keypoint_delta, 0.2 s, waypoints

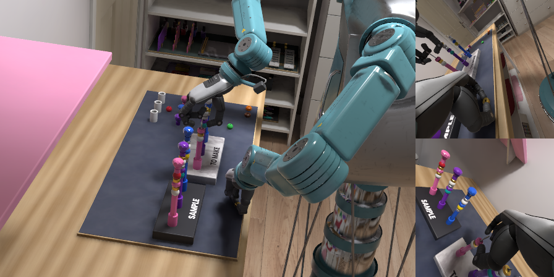R 64 796 1469, -4 100 -1, -98 -4 -21, 16, tips 17 25 107, 17 69 108, 6 43 74. L 162 929 1337, -2 100 4, 35 4 -94, 3, tips 18 -33 106, 18 -57 108, 7 -44 64. Base. Camera 939, 5 49 87, 99 -10 0

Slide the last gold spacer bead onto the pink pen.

R500460501506500498496500502t500500500i500500500m500500500 L500500500499500504502500496t500499499i501504498m500500500 B500500500
